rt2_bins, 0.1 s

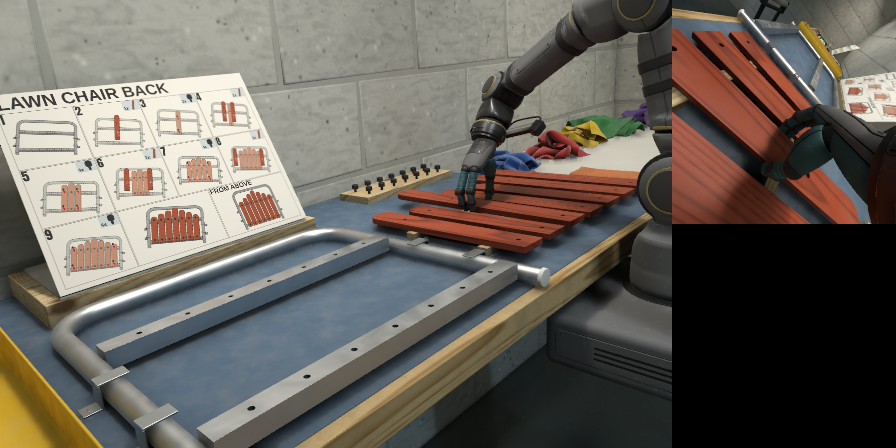R 385 28 30, 0 1 -100, 2 100 1, 45, tips 13 11 105, 20 68 105, 5 68 105. Base. Camera -169 863 289, 73 -63 -27, -67 -73 -10

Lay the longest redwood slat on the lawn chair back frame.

0 128 128 135 128 128 128 159 128 128 128 128 128 128 128 128 128 128 128 128
